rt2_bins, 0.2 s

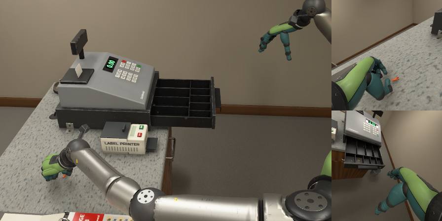R 596 -336 307, 0 0 -100, 99 16 0, 96, tips 15 -12 123, 21 106 124, 4 106 125, -13 107 122, -28 104 102. L 784 506 27, 25 -15 -96, -72 -69 -9, 5, tips 18 -33 106, 18 -61 108, 6 -44 74, -10 -40 66, -22 -39 59. Camera -163 743 874, 67 -49 -55, -60 -80 -2

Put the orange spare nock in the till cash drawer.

0 128 128 128 128 128 128 0 128 128 128 128 128 128 128 128 128 128 128 128 128 128 128 129 128 124 128 128 128 240 128 128 128 128 128 128 128 128 128 128 128 128 128 128 128
